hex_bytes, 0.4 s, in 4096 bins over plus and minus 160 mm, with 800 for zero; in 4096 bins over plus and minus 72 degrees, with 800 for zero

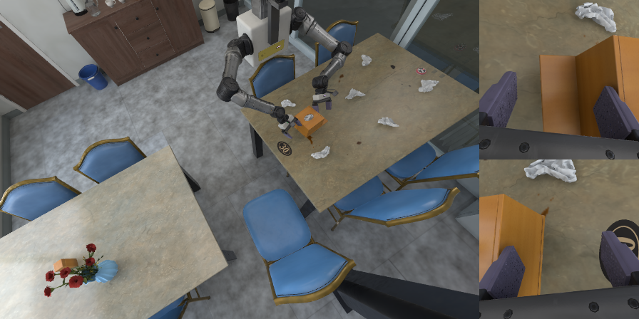R 209 1110 704, 62 71 -34, -65 22 -72, 91. L 406 1108 850, 14 71 -69, -89 -22 -40, 91. Base. Camera 1248, -11 90 42, 99 13 0

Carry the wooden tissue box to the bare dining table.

8008008008008008000008008008008008008000007F42837FD
